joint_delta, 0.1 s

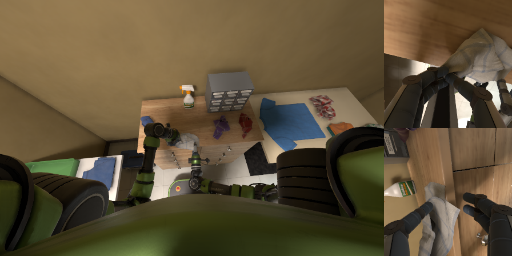R joints -71 -21 88 -102 -78 -64, 369 -47 168, 83 -4 -56, -56 2 -83, 51, tips 0 -35 145, 12 34 146, -12 33 146. L joints -12 -11 118 36 -89 119, 395 86 238, 0 0 -100, 19 -98 0, 0, tips 0 4 145, 12 -7 146, -12 -5 147. Torso joints 728. Base. Camera 95 -5 1015, 46 -4 -89, -8 -100 0

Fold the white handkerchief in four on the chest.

R488511492506490495491t500505500i500495500m500495500 Lt500479488i500515493m500517491 B500500500
